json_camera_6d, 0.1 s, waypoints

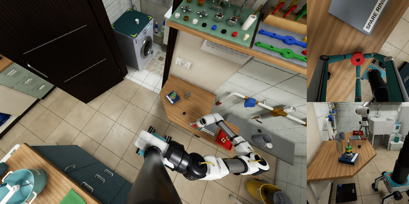R 445 251 1135, 1 36 93, -51 80 -31, 39, tips 0 -25 197, 21 14 198, -23 15 199. Base. Camera 1977, -1 -36 -93
{"arm": {"position": [0.445, 0.251, 1.135], "rotation": [0.858, 0.478, -0.191, -0.514, 0.800, -0.308], "gripper": 0.039, "thumb": [0.000, -0.025, 0.197], "index": [0.021, 0.014, 0.198], "middle": [-0.023, 0.015, 0.199]}, "base": [0.000, 0.000, 0.000]}

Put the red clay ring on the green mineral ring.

{"arm": {"position": [0.445, 0.252, 1.134], "rotation": [0.858, 0.477, -0.192, -0.514, 0.795, -0.320], "gripper": 0.037, "thumb": [0.000, 0.013, 0.183], "index": [-0.027, -0.017, 0.171], "middle": [0.025, -0.016, 0.173]}, "base": [0.000, 0.000, 0.000]}
